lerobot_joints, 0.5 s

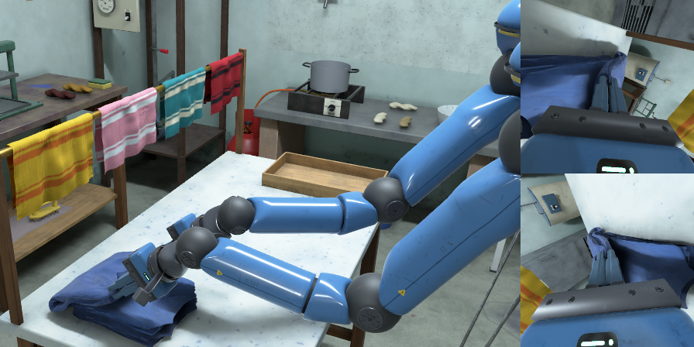R joints -31 38 56 -31 -51 -42, 747 78 88, 78 0 -62, -62 12 -78, 5. L joints 1 26 77 5 -52 -96, 764 216 90, 78 -5 -63, 62 -4 78, 7. Torso joints 641. Base. Camera 219 1045 759, 28 -88 -39, -95 -32 5
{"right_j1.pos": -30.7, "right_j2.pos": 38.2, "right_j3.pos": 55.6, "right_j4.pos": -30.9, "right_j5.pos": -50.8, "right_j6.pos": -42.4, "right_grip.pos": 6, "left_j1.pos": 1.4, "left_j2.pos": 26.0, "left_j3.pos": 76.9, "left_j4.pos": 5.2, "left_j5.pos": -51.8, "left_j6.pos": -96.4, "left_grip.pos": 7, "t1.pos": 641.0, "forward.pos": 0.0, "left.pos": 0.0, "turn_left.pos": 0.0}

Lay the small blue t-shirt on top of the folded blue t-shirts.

{"right_j1.pos": -32.9, "right_j2.pos": 33.9, "right_j3.pos": 59.6, "right_j4.pos": -30.9, "right_j5.pos": -54.8, "right_j6.pos": -42.4, "right_grip.pos": 5, "left_j1.pos": 1.6, "left_j2.pos": 20.6, "left_j3.pos": 81.4, "left_j4.pos": 4.9, "left_j5.pos": -53.8, "left_j6.pos": -96.6, "left_grip.pos": 6, "t1.pos": 641.1, "forward.pos": 0.1, "left.pos": 0.0, "turn_left.pos": 0.0}
